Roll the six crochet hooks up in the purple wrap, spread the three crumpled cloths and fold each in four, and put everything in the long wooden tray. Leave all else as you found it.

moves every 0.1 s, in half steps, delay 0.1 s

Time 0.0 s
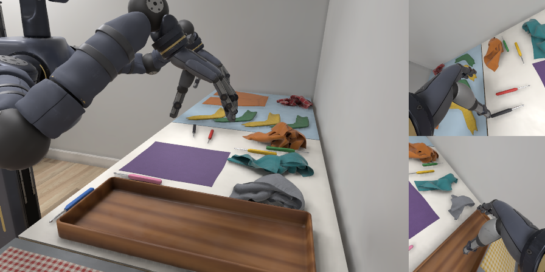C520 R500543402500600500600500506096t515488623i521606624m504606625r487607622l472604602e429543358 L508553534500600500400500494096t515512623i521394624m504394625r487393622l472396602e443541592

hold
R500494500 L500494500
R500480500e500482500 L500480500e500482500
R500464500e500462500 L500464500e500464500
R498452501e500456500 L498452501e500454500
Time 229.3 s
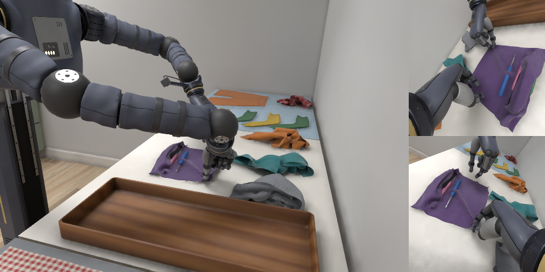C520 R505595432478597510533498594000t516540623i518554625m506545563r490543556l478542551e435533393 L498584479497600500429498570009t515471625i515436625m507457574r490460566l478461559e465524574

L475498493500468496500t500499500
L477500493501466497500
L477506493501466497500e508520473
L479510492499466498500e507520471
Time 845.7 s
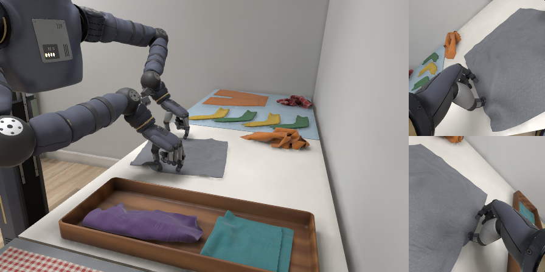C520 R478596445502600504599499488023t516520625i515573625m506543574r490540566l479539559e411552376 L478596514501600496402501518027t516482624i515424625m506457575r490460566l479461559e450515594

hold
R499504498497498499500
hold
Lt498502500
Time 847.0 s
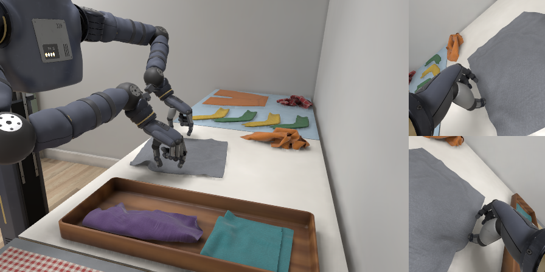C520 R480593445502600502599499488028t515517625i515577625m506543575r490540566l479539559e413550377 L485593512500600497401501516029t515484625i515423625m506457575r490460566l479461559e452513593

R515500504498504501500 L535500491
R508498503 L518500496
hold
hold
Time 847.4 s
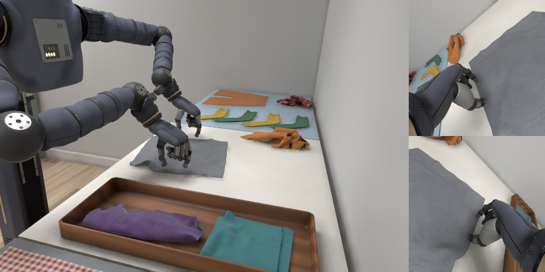C520 R482593446501600501599499487029t515517625i515577625m506543575r490540566l479539559e415550379 L489593512501600498401501515029t515484625i515423625m506457575r490460566l479461559e454513591

hold
hold
R499504498 L500502500
R499506498 L502506499
R500508500 L504510498
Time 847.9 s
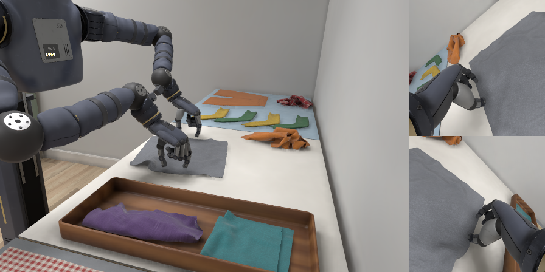C520 R482594446501600501599499487029t515517625i515577625m506543575r490540566l479539559e414551378 L489594512501600498401501515029t515484625i515423625m506457575r490460566l479461559e455513590

R500512500 L502512499
R500516500 L500514500
R498516501 L500514500
R498510501 L500510500
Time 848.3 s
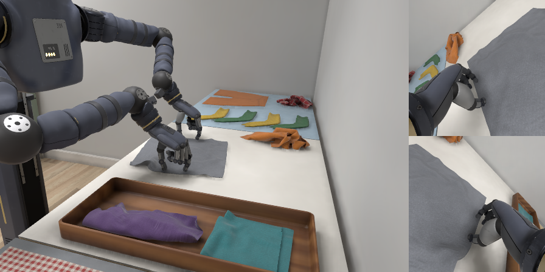C520 R482596446502600501599499487028t515517625i515577625m506543575r490540566l479539559e414552379 L490596511501600498401501515029t514484625i515423625m506457575r490460566l479461559e455514590

L500506500
hold
hold
Rt501501500 Lt501499500i500501500
Rt501506499i500495499m500500499r500500499 Lt501494499i500505499m500500499r500500499
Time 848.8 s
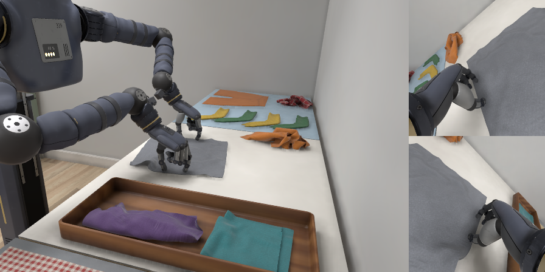C520 R482596446501600501599499487028t515517624i515577625m506543575r490540566l479539559e414552379 L490596511500600498401501515029t514484625i515423625m506457575r490460566l479461559e455514590

Rt501512498i501489498m500500497r500500497l500501498 Lt501499500i500501500m500499500
Rt501516497i501486498l501500497 Lt501493499i500505499m500500499
Rt501514497i501487498m500500497r500500497 Lt501498500i500501500m500500501
Rt500493502i499505502m500500502r500500502l500500502 Lt501495500i500504500m500500499
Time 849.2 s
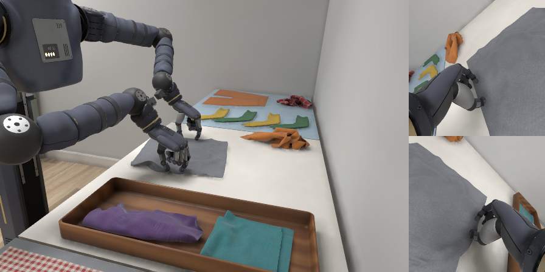C520 R482597446501600501599499487005t516533622i516563623m506543571r490540563l479539557e414552379 L490596511500600498401501515024t515481624i515427625m506457574r490460566l479461559e455514590

Rt499486503r500500502l500500502 Lt501489499i501509499m500500497r500500498l500500498
Rt499487503i499510502m500500502 Lt502483497i502515497r500500497l501500497
Rt499490501i499505500m500500501r500500501l500500501 Lt500498500i500501500m500500501r500500501l500500501
Lt500508501i499491501l500500502
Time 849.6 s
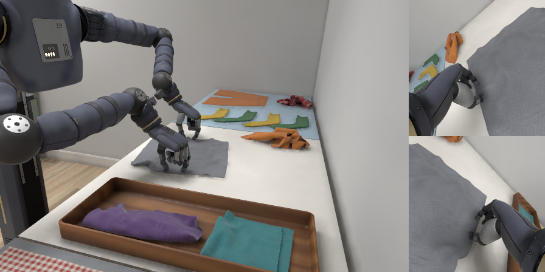C520 R482596446502600501599499487022t515521624i515574625m506543574r490540566l479539559e414552379 L490597511501600498401501515009t516470623i516436624m506457572r490460565l479461558e455515590

Rt500494500i500501500 Lt499514502i498489502r500500502l500500502
R500500500i500499500 L500502500t499513502i499494501m500500501r500500501
Ri500499500 Lt499511502
Lt500509501
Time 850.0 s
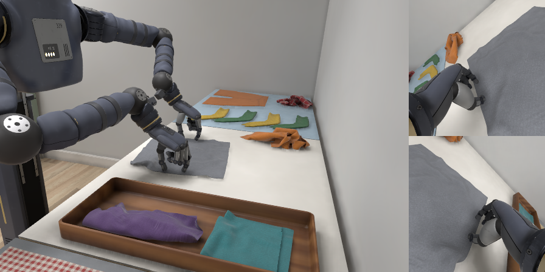C520 R482596446501600501599499487027t515517624i515573625m506543574r490540566l479539559e414552379 L490596511501600498401501515025t514481625i515427625m506457574r490460566l479461559e455514589

Rt500500501
Lt500504500
Rt500501500 Lt500502500
Rt500502500 Lt500498500i500502500
R500504500 L497506503t500495499i500503499
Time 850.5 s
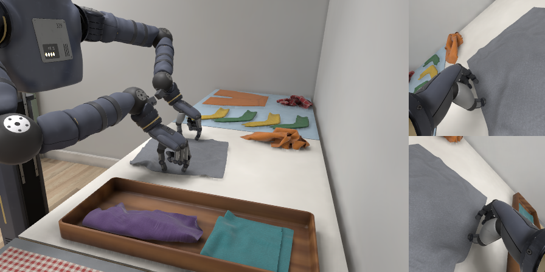C520 R482596446501600501599499487026t515518625i515573625m506543574r490540566l479539559e414552379 L490596511501600498401501515027t515484625i515427625m506457574r490460566l479461559e455514589

R500506500t500502500 L497508503t501496500i500502500
Rt500503500 L500508504502498499500t500494500i500502500
L502508504
Lt500495500
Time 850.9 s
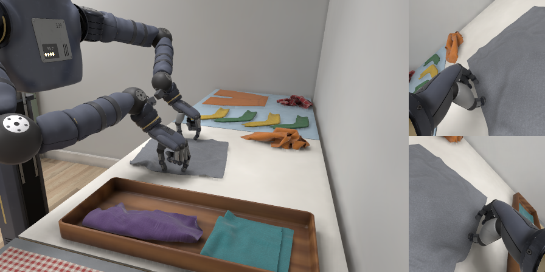C520 R482596446501600502599499487024t515519625i515573625m506543574r490540566l479539559e414552379 L489596512501600498401501515022t515480625i515430625m506457574r490460566l479461559e455514589

Rt501503499 L501508502500500500500t500495499i500505499r500500499
Lt501488498i501511498m500500497r500500497l500500498
Lt501482496i502517496
Lm500500497r500500497l501500497
Lt501493499i501506499m500500497r500500497
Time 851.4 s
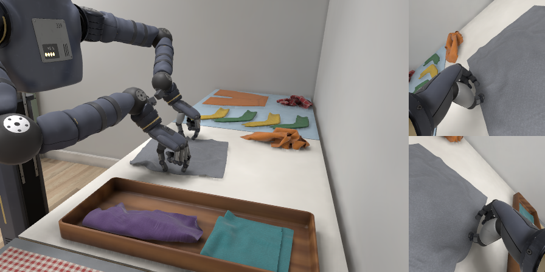C520 R482596446501600501599499487023t515521624i515573625m506543574r490540566l479539559e414552379 L489597512500600498401501515002t516467622i517443623m506457571r490460564l479461558e455515589

Lt499513503i498485503m500500502r500500502l500500502
Lt499518504i498482504m500500502r500500502
Lt499520504i498486503r500499503
Rt501501501 Lt499515502i499492501m500500502r500500502
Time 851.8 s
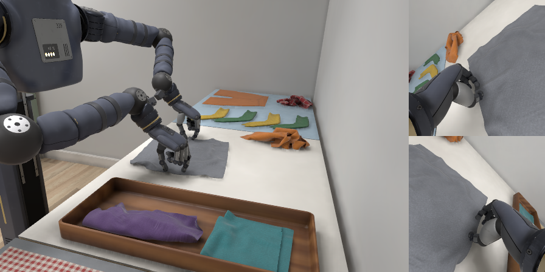C520 R482596446501600501599499487022t515521624i515573625m506543574r490540566l479539559e414552379 L490597512501600498401501515012t515472623i516433625m506457572r490460564l479461559e455515590

R502500499 L502500499t499513502
L500502500i499498500
Li500502500
R500502500 Lt500501500
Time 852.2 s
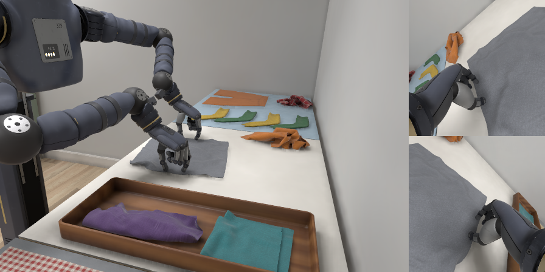C520 R482596446501600501599499487022t515521625i515573625m506543574r490540566l479539559e414552379 L490596511501600498401501515026t514483625i515428625m507457574r490460566l479461559e455514589

Lt500499500
Lt501498499
R500504500t499500500 L501504502t501493499i500503500
R500506500 L501506502t501486497i501509498m500500498r500500498l500500499
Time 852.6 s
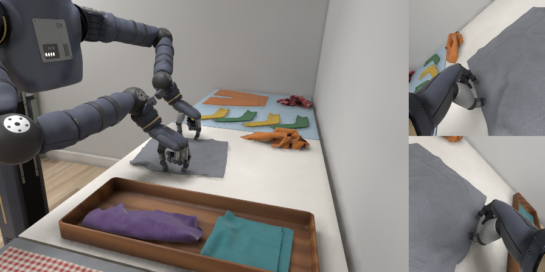C520 R482596446501600501599499487022t515521625i515573625m506543574r490540566l479539559e414552379 L490596512500600498401501515024t515482625i515430625m507457574r490460566l479461559e455514589

Rt499499499 L501506502t501493500i500503500m500500501r499500500l500500501
Lt500495500
Lt500502501r500500501
Lt501494499i501507499m500500499r500500499l501500499
Lt501487497i502515496m500500497r500500497l501500497
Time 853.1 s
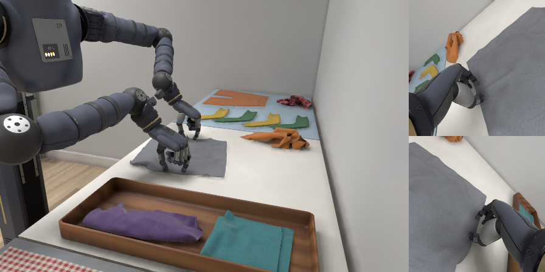C520 R482596446501600502599499487022t515521624i515573625m506543574r490540566l479539559e414552379 L490596512501600498401501515014t515474624i516434625m507457574r490460566l478461560e455514590

Rt500498501 Lt501487497
Lt500493498i500507498m500500497r500500497l501500497
Lt499509502i498487503m500500502r500500502l500500502
Lt499513503i498484503r500500502l500500502
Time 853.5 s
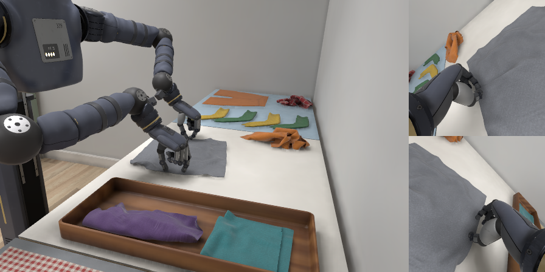C520 R482596446501600502599499487023t515521624i515573625m506543574r490540566l479539559e414552379 L490597512501600498401501515000t516464622i516445623m507457571r490460563l479461557e455515589

Lt499514504i498487503
L500504500t499511502i499493501r500500501l500500501
hold
R500500500 L500500500t500507501i499500500
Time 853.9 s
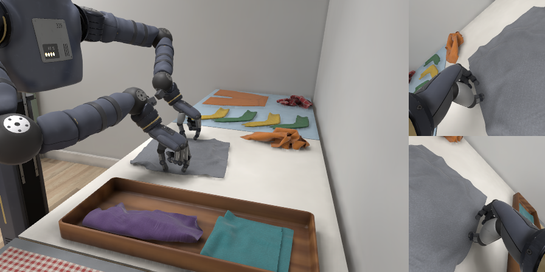C520 R482596446501600502599499487022t515521624i515573625m506543574r490540566l479539559e414552379 L490596512501600498401501515015t514474624i515432625m507457574r490460565l479461559e455515589

Li500501500
Li500502500
L500502500t501501500
Lt501499500
hold
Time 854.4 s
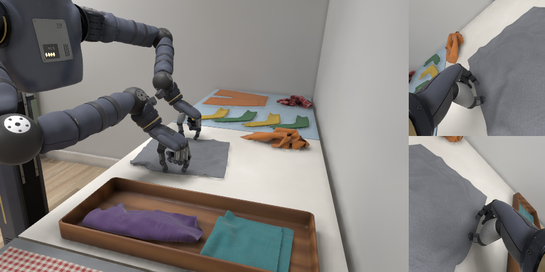C520 R482596446501600501599499487023t515520625i515573625m506543574r490540566l479539559e414552379 L490596512501600498401501515019t514478625i515433625m507457574r490460566l478461559e455514589

R502498499 L498498501t501498500
R500492500t500498500i500501500 L498492501i500498500
R500490500 L500492500t501501499i500496500
Rt500499500 Lt500500499
L500498500
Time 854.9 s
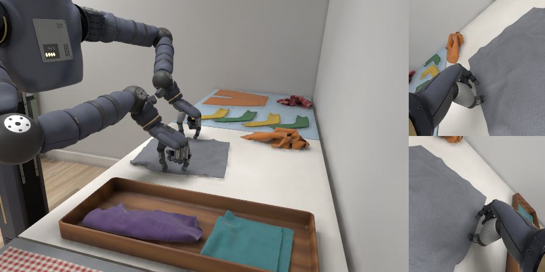C520 R482595446501600501599499487025t515518625i515574625m506543574r490540566l479539559e414551379 L490595512500600498401501515019t515477625i515431625m507457574r490460566l478461559e455514590

Rt500499500i500502500 Lt500501500i500498500
Lt500504500i500496500
Ri500502500
Rt500499500
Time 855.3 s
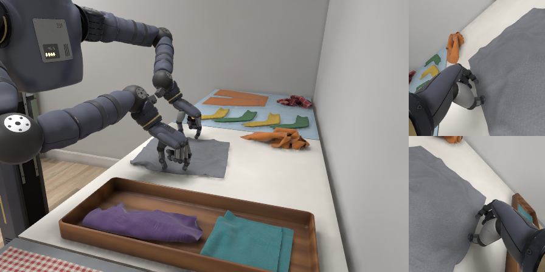C520 R482595446501600501599499487027t515518625i515576625m506543574r490540566l479539559e414551379 L490595512501600498401501515024t515480624i515426625m507457574r490460566l478461559e455514590

Rt500499500i500501500
Rt500498500i500502500 Lt500504500i500496500
hold
hold
hold
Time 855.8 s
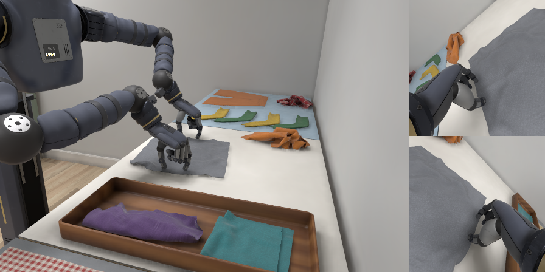C520 R482595446501600501599499487030t515516625i515578625m506543574r490540566l479539559e414551379 L490595512501600498401501515030t515485624i515422625m507457574r490460566l478461559e455514590

hold
R502502499 L503500497
R504502500498502501500 L508502494503502501500
R504504500 L509504496
L507504497503502501500
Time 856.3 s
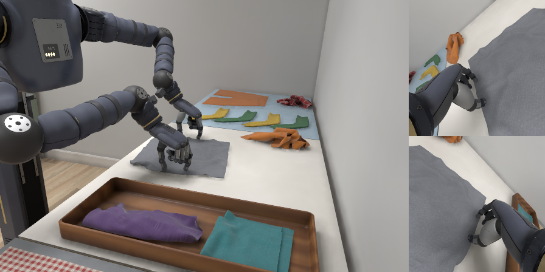C520 R483595446501600501599499486030t515516625i515578625m506543574r490540566l479539559e415552380 L491595511500600499401500516030t515485624i515422625m507457574r490460566l478461559e456514589

R500504500 L504504498
R500506500 L499504498
R500508500 L498508501
R500508500 L500508500
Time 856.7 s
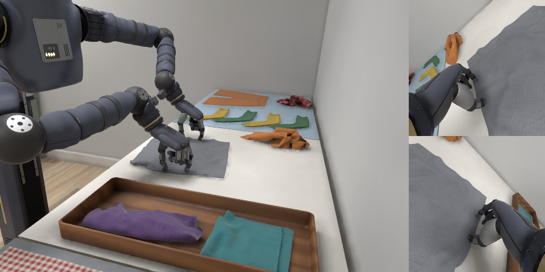C520 R483596446501600501599499486030t515515625i515578625m506543574r490540566l479539559e414552380 L491596511500600500401500516030t515485624i515422625m507457574r490460566l478461559e457515588

hold
R500506500498500501500
Rt501499500 Li500499500
Rt501504500i500497500 Lt500498500i500501500
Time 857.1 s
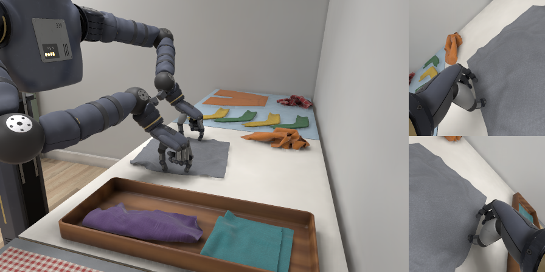C520 R483596446501600500599499486030t514515624i515578625m506543574r490540566l479539559e415552380 L492597511500600500401500516031t515485624i515422625m507457574r490460566l478461559e457515588

Rt501508499i501493499m500500498r500500498l500500499
Rt501513498i501489498m500500497r500500497l501500497
R500506500i501490499m500500497 Lt501494500i501506500m500500499l500500499
Rt501506500i500496500m500500497r500500497 Lt501490499i501510499m500500497r500500497l501500497
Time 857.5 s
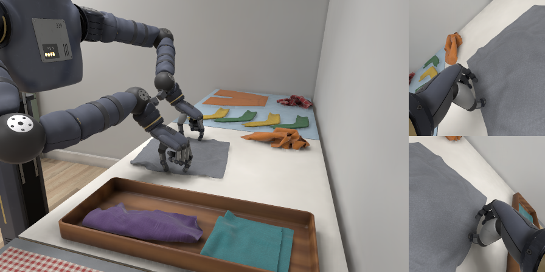C520 R483597446501600500599499486015t515525623i516568624m506543571r490540564l479539557e415552380 L492597511500600500401500516029t515484624i515423625m507457574r490460566l478461559e457515588

Rt500501501m500500497r500500497l500500498 Lt501489499i501510499
Li500507499m500500497r500500497
Rt500498501i499502501m500500499r499500500 Lm500500497r500500497l501500498
Rt500494501i499505501m500500502r500500502l500500502 Lt500499500i500501500m500500497l500500498
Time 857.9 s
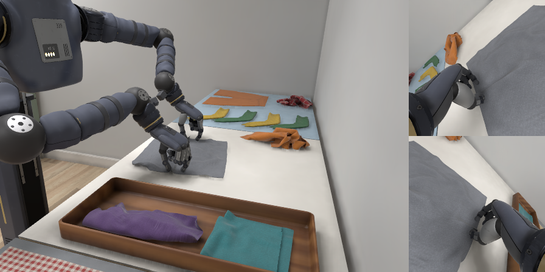C520 R483596446501600500599499486013t515527623i516568624m506543569r490540561l479539555e415552380 L492597511500600500401500516014t516474623i516432624m507457570r490460563l479461556e457515588

Rt500492501i499506501m500501504r500500504l500500504 Lt500501500r500499498l500499498
Rt500492501i500506500r500501504 Li500499501m500499499r500498499l500499500
Rt500492501i500505500m500500502r500500502 Lm500500501r500499501
Rt500492501m500500502r500500501l500500501 Lm500500502l500500502
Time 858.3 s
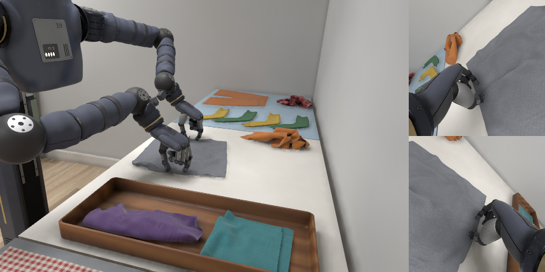C520 R483596446501600500599499486021t515523624i515574625m506544572r490540565l479539559e415552380 L492597511500600500401500516014t516474623i516433625m507456568r490459560l479460555e457515588

Ri500501500m500500502r500500501 Lt500501501m500500503r500500502
Rt500498500i500497500 Lr500500502
Rt501507499i501495499 Lt500502501i500498501m500500502r500500502l500500501
Rt501514498i501489499m500500497r500500497l501501498 Lt499504500i499496500m499500502r500500502l500500502
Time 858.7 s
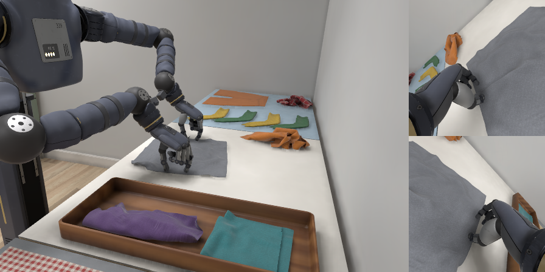C520 R483596446501600500599499486025t515519624i515575625m506544574r490540566l478539559e415552380 L492597511500600500401500516015t516474624i516433625m507456571r490459563l478460556e457515588

Rt502520496i502485497 Lt499505500i499495500m499500502r500500502
Rt501515497m500500497l501500497 Li500494500m500500502r500500502
Rt500507499i500495499m500500497r500500497l501500498 Lt500504501m500500502l500500501
Rt499499501i499501501m500500497r500500497l500500498 Li500495501
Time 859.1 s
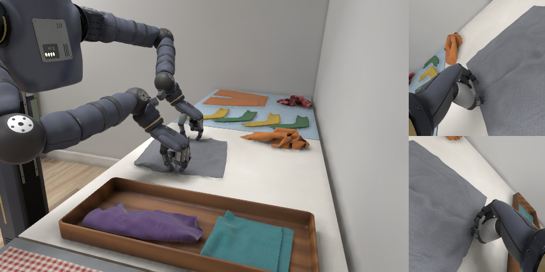C520 R483597446501600500599499486000t516537621i517560623m506544571r490540563l479539557e414552380 L492597511500600500401500516020t515478624i515429625m506457573r490459565l478460558e457515588

Rt500497502i499503502l500500498 Lt500501501i499497501l501501501
Rt499494502i499505502m500499500r499500500l501500500 Lt501494499i500506499l501501500
Rt499490502i499507501m500499503r500500502l500500502 Lt501486497i501513497m500500497r500500497l501500498
Rt499487502i499508501m500499504r500500504 Lt502483496i502517496
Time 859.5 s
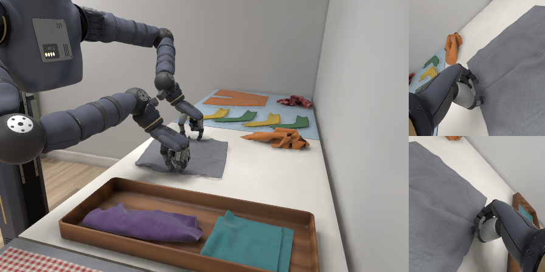C520 R483597446501600500599499486003t516535623i516563624m507543569r490540561l479540555e415552380 L492597511500600500401500516019t515476624i515429625m506457574r490459565l479461559e457515588

Rt500488502i499507501r500500504 Lt501489498i501510498m500500497l501500497
Rt500489502i499506501m500500502r500500502l500500502 Lt500498500i500502500m500500497r500500497l500500498
Rt500490501m500501502r500500502 Lt499503502i499497502m500500497l500500498
Rt500491501 Lt499504502i499496502m500500497r500500497l500500498
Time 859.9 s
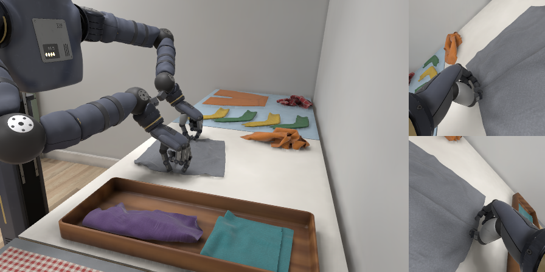C520 R483596446501600500599499486018t515525624i515572625m507543573r490540565l479540558e415552380 L491597511500600500401500516001t516465622i516441623m506457569r490460561l479460555e457515588

Rt500498500i500499500l500499501 Lt499504501
Rt501507499i501494499r500500499 Lt499504501i499496501m500500501r499500500l501500500
Rt501514498i501488498m500500497r500500497l500500498 Lt500507501i499494501m500501503r499500503l500500503
Rt501520496i502483496l501501497 Lt500508501i499492501m500502504r500500504l500501504
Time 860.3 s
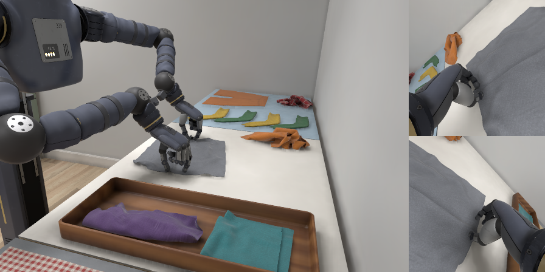C520 R483596446501600500599499486013t515527624i516567625m507544573r490540565l478539559e415552380 L491597511500600500401500516006t515468623i516438624m506457569r490460561l479460555e457515588

Rt501515496m500500497r500500497 Li499493501m500501504
Rt501507499i501495499m500500497r500500497l501501498 Lt500506501i499494501r500500502l500500502
Rt500499501i500502501m500500497r500500497l500500498 Lt500505501i499495501r500500502l500500502
Rt499497501i499503501 Lt500501501i500499501m500498502r500500502
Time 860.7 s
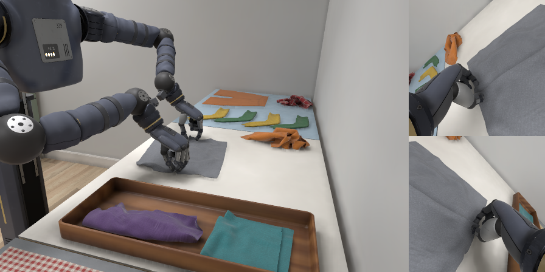C520 R483597446501600500599499486000t516540621i517557623m507544569r490540561l479540555e414552380 L492597511500600500401500516015t515474624i515432625m506458573r490460564l479461559e457515588

Rt499495501i499504501m499500500r499500500 Lt501494499i501504499m500498501r500500501
Rt500491502i499506502m500499503r500500503l500500502 Lt501487497i501511497m500499498r500499498l501499498
Rt500489503i499508502m500498504r500500504l500500503 Lt502482496i502515496m500500497r500500497
Rt500492503i499505502m500499504r500501503l500500503 Lm500500497l501499497
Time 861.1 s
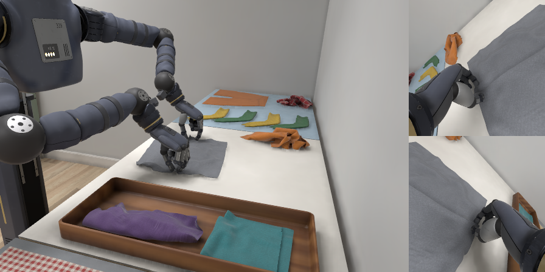C520 R483597446501600500599499486002t515535622i516561624m506543570r490540562l479540556e415552380 L491597511500600500401500516005t515467623i516438623m507457572r490459564l479461559e457515588

Rt500493502i499504501r500500502 Lt501491497i501508498m500500497r500500497l501500497
Rt499498501i499499500m500502502r500500502l501499502 Lt500493498i501506498m500500497r500500497
Rt500505499i500494499r500500501 Lt500493498i501507498m500500497l500500498
Rt501512497i502488497m500501498r500501498l500500499 Lm500500497r500500497l500500498
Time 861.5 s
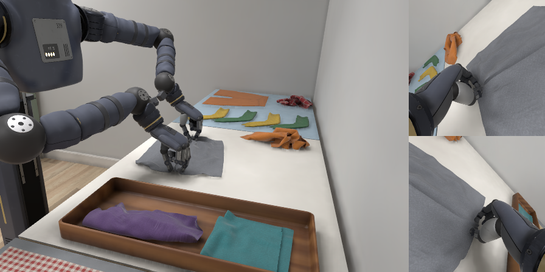C520 R483596446501600500599499486008t515531624i515565625m506543573r490540565l479539559e415552380 L491597511500600500401500516000t517460621i517444622m507457569r490460561l479460555e457515588

Rt501516495i502485495m500500497r500500497l501500497 Lt500495499i501505499m500500497l500500498
Rt501513496m500500497r500500497 Lt500494498i501506498m500500497r500499497l500499498
Rt501510497i502491497m500500497r500500497l501501497 Lm500500497l500499498
Rm500500497r500500497l500500498 Lt500492497i501508497m500499498
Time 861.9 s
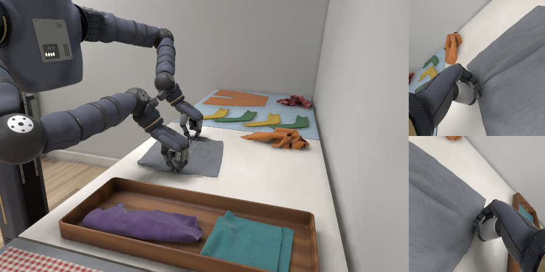C520 R483597446501600500599499486000t516540622i516556623m507544570r490540562l479539556e415552380 L491597511500600500401500516000t517459622i517444623m507456565r491459558l479460552e457515588

Rm500500497l500500498 Lt500491497i501509497m500499498r499499499l500499499
Rt500510496i501490496m500500497r500500497l500500498 Ll500499499
Rt500511496m500500497l500501498 Lr499499499
Rm500500497r500501497l500501498 Lt500490497i502510497r500499499
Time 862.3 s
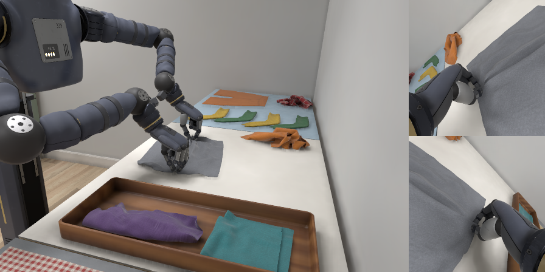C520 R483597446501600500599499486000t516540622i516556623m507544566r490540559l479540553e414552380 L491597511500600500401500516000t517459622i516444623m507455563r490458557l478458551e457515588

Rm500500497 Lt500490496
Rl500501499 Lt500489496
Ri502489496m500501498r499501499l500501499 Li502511496
Lr500499500
Rr499501499l500501499 Lt500488496
Rr500502499 Li501511496
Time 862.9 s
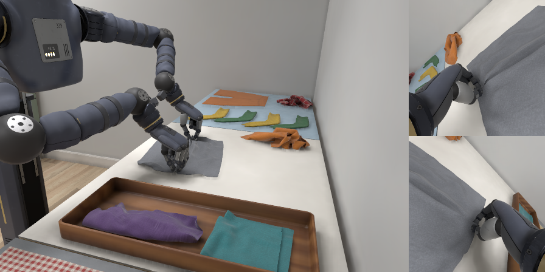C520 R483597446501600500599499486000t516540622i516556624m507545563r490542556l478542551e415552380 L491597511500600500401500516000t517459623i517445624m507455563r490457556l478458551e457515588

hold
R502496499 L500496500
R504478498500498500500 L500478500497498499500t500488495i502512495
R508460499501496497500 L500462500t500487495
R511452500501496497500 L498454501499496498500
R514454498501494497500 L498452501499494498500
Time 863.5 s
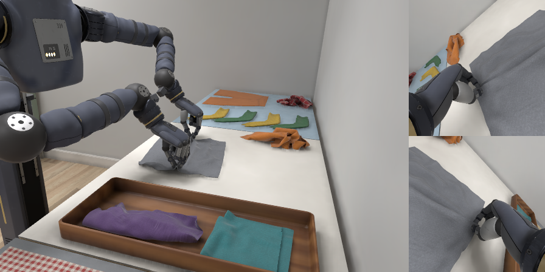C520 R484590446502600500599498488000t516540622i517556624m507545563r490543556l478542551e416550379 L491590511501600499401501514000t517459623i516445624m507455563r490457556l478458551e455512590

R519454498502492499500e516472491 L502454499497494497500
R523454497502490499500e518470490 L502454499497494497500
R523454497501490497500e516474491 L502454499497492497500e498480505
R525454498501490497500 L502454499497492497500
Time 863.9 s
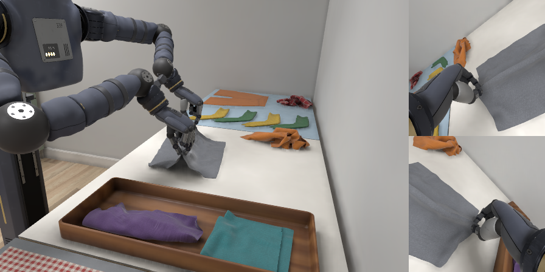C520 R489580445503600502600497495000t516540622i517556624m507545563r490543556l478542551e419544377 L492580511503600496400503509000t517459623i516445624m507455563r490457556l478458551e454509592

R533448496501488497500 L504450498497492497500
R540446496503484497500 L505446498497492497500
R549444496503482497500 L509444496497490497500
R556444497503480497500 L510444493497488497500
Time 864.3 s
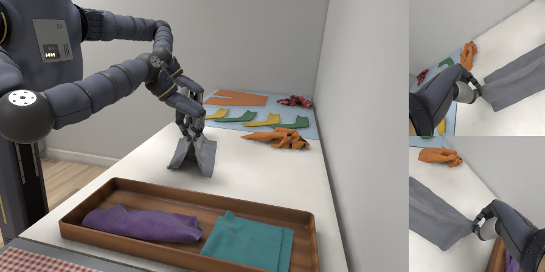C520 R496570445505600503600495505000t516540622i516556624m507545563r490543556l478542551e424537377 L493570510505600494400506503000t517459623i516445624m507455563r490457556l478458551e453505593

R563446499503478497500 L514446492497488497500
R565454498503478497500 L514456492497488497500
R563466499505480496500 L516468493498488496500e517484484
R562480501505480496500 L516480493498488496500
